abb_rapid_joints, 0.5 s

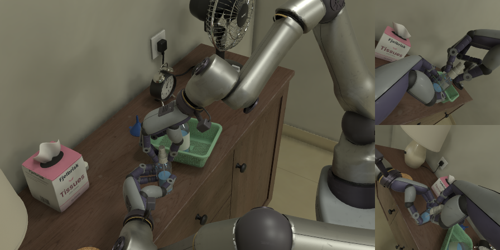R joints -30 25 112 -68 40 81, 542 -77 207, 1 -3 -100, 100 -7 1, 14, tips 16 33 137, 24 66 138, 6 62 138, -11 28 70. L joints -2 60 87 -106 -68 118, 543 -75 149, -63 -75 -20, -76 65 -5, 31, tips 16 -26 137, 24 -73 139, 5 -74 138, -14 -73 134. Camera 473 698 933, 1 -77 -63, -100 1 -2
T_ROB_R: MoveAbsJ [-30.4,24.9,111.7,-68.5,39.8,81.1], vmax, fine, tool0;
T_ROB_R: g_MoveTo 14.5;
T_ROB_R: Set_thumb [16.5,32.7,136.7];
T_ROB_R: Set_index [23.7,65.5,138.3];
T_ROB_R: Set_middle [5.5,61.8,137.5];
T_ROB_R: Set_ring [-11.0,27.5,70.5];
T_ROB_L: MoveAbsJ [-2.0,59.5,87.4,-106.4,-67.7,118.0], vmax, fine, tool0;
T_ROB_L: g_MoveTo 31.2;
T_ROB_L: Set_thumb [16.5,-26.2,136.7];
T_ROB_L: Set_index [24.4,-73.4,138.6];
T_ROB_L: Set_middle [5.5,-74.3,138.3];
T_ROB_L: Set_ring [-13.7,-72.6,133.9];

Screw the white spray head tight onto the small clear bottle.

T_ROB_R: MoveAbsJ [-34.3,28.9,108.2,-67.6,54.1,99.1], vmax, fine, tool0;
T_ROB_R: g_MoveTo 0.3;
T_ROB_R: Set_thumb [20.1,65.7,123.6];
T_ROB_R: Set_index [21.7,46.8,131.1];
T_ROB_R: Set_middle [5.5,46.4,129.5];
T_ROB_R: Set_ring [-11.0,27.5,70.3];
T_ROB_L: MoveAbsJ [-2.0,59.5,87.6,-106.2,-67.8,117.7], vmax, fine, tool0;
T_ROB_L: g_MoveTo 16.0;
T_ROB_L: Set_thumb [17.2,-57.4,126.2];
T_ROB_L: Set_index [22.5,-54.6,132.5];
T_ROB_L: Set_middle [5.5,-63.0,134.2];
T_ROB_L: Set_ring [-13.6,-67.7,132.4];
